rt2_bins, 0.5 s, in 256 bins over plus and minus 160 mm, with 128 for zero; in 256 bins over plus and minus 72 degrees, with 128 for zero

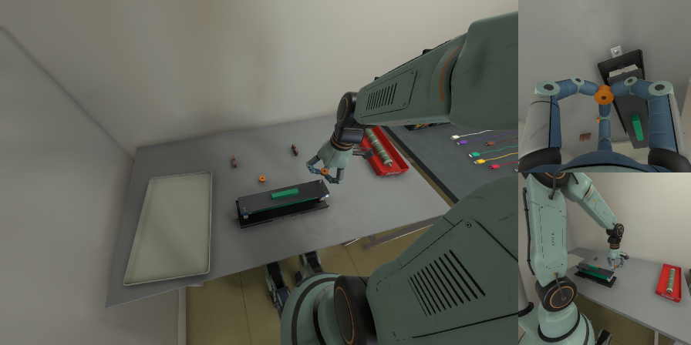R 311 -96 104, 1 0 -100, -65 76 -1, 21, tips 0 -19 132, 15 9 132, -16 9 132. Base. Head -14 56. Camera 51 193 591, 54 -14 -83, -24 -97 0

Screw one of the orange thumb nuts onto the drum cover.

0 118 136 126 128 128 141 244 128 128 128 128 128 128 128 128 128 128 128 128 128 128
